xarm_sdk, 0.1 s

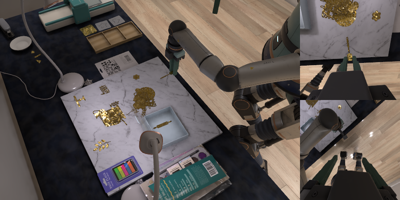R 408 44 1121, 0 0 -100, 0 -100 0, 80. L 534 133 820, 1 0 -100, 74 -67 1, 16. Camera 411 968 1708, 16 -58 -80, -97 -26 -1
right.set_servo_cartesian([408.2, 44.0, 1121.2, -179.9, 0.0, 0.0])
right.set_gripper_position(850)
left.set_servo_cartesian([534.1, 132.9, 820.0, 179.3, -0.3, 47.7])
left.set_gripper_position(167)

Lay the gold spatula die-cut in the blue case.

right.set_servo_cartesian([408.2, 44.1, 1121.1, -180.0, 0.0, 0.0])
left.set_servo_cartesian([521.4, 184.5, 821.4, 179.5, 0.1, 46.4])
left.set_gripper_position(145)
